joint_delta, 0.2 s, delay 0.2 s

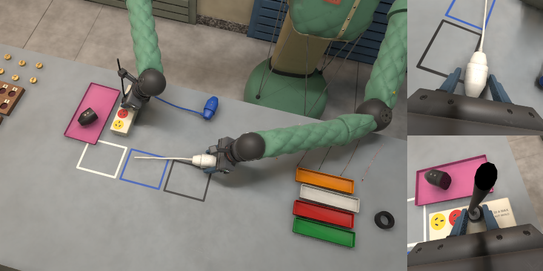R joints 78 81 -81 103 -125 103 -67, 664 -752 50, -5 -58 -81, -100 8 0, 33. L joints 71 -7 -66 65 -106 71 -23, 836 -411 30, 4 -57 -82, -100 -5 -1, 62. Torso joints 557. Camera 1227 -396 1112, -41 -4 -91, -17 98 3

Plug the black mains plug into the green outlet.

R500500500500502501499467 L497495497492498494497500
